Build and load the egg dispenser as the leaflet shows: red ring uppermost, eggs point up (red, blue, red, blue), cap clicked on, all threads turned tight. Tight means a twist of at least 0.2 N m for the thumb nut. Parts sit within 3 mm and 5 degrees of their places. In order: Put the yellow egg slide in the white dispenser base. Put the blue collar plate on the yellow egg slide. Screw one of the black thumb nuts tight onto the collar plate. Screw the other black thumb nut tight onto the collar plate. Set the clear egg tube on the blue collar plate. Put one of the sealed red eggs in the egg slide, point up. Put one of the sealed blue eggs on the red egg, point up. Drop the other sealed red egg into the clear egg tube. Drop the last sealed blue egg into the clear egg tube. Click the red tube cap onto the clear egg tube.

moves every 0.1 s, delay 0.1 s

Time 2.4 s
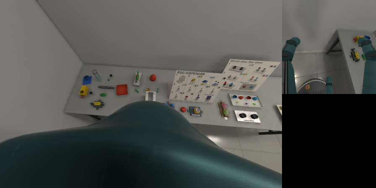C565 R404659245430562537554512583148t500416653i573542653m427542653e516643254

hold
R498499500501499499500
R495497501502497498500
R494502503506491494500t500506500i495497500m505497500
R495512505512484488500t500512500i490494500m510494500
R504520509518476484500t500511500i490494500m510494500
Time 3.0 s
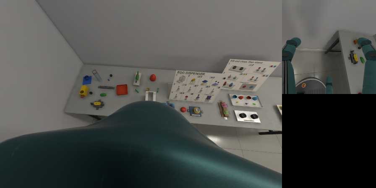C565 R402661246432565534544499590139t500422653i567539653m433539653e511643252

R516526513522469482500t500509500i491495500m509495500
R523528516523465482500t500506500i491495500m509495500
R524528518523464483500t500505500i491495500m509495500
R521528519523464484500t500505500i491495500m509495500
R517529519524464485500t500507500i491495500m509495500
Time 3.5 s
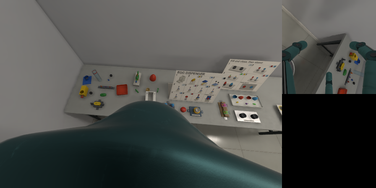C565 R412675253435573521480457588109t500434653i553531653m447531653e509644250

R516530519525463486500t500508500i490494500m510494500
R518530518524463486500t500508500i490494500m510494500
R521529517523464487500t500508500i490494500m510494500
R521525517520467489500t500508500i490494500m510494500
R517520514515475492500t500508500i489494500m511494500
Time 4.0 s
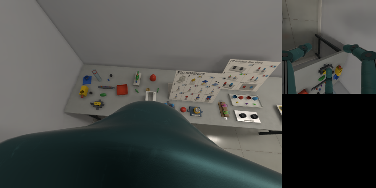C565 R423690262442580512426441533078t500447653i538522653m462522653e507644250

R510515510509485495500t500509500i489494500m511494500
R504509505505493498500t500512500i489494500m511494500
R501503502t500512500i490494500m510494500
Rt500513499i495497499m505497499
Rt500513499i496498499m504498499
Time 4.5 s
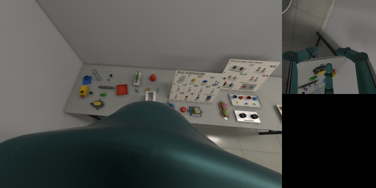C565 R426694265444582510420443517044t500464653i524514653m476514653e508644250

Rt500503499i495497498m505497498
Rt500509497i485491494m515491494
Rt500504500i500500501m500500501
R499500501t500502501i504502502m496502502
Ri506504503m494504503
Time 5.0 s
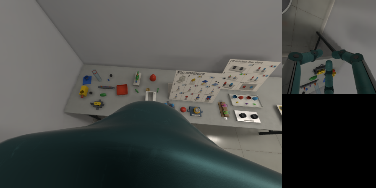C565 R425694265444582510420443517030t500474652i519511652m481511652e508644250

Rt500501501i503502501m497502501
hold
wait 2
B499500505
B497500512
B496500521
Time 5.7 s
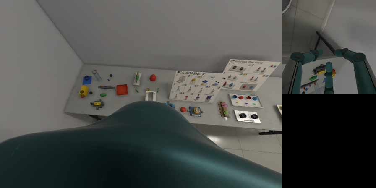C565 R425694265443582510420443517033t500475653i521512653m479512653e508644249

B494500529
R499499499 B492500537
B490500544
R500500499 B489499551
R500500499 B488499557
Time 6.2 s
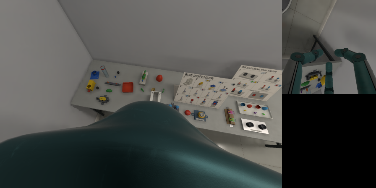C565 R425694265443582510420443517033t500475653i521512653m479512653e507644249

R500500499 B486499563
B485499568
B484499573
B483499578
B482499581
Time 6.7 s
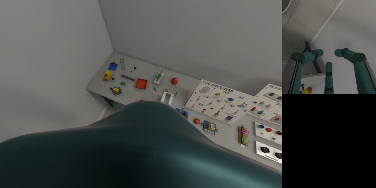C565 R425694265444582510420443517033t500475653i521512653m479512653e507644249

B482499583
B482498585
B481498587
B481498586
B481498585
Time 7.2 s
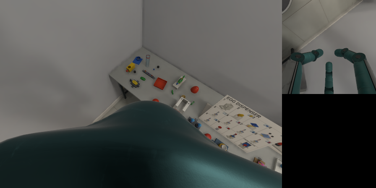C565 R425694265444582510420443517033t500475653i521512653m479512653e507644249

B482498584
B482498581
B483498578
B484499575
B485499571
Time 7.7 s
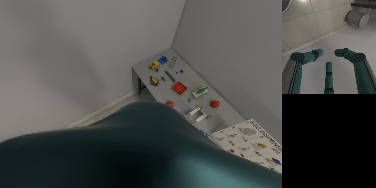C565 R425694265444582511420443517033t500475653i521512653m479512653e507644249

B485499565
B486499560
B488499554
B490499547
B492499540
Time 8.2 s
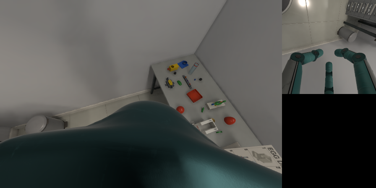C564 R425694265444582511420443517033t500475653i521512653m479512653e508644250

B494499532
B495499525
R501500501 B496499516
B498499508
B502499500
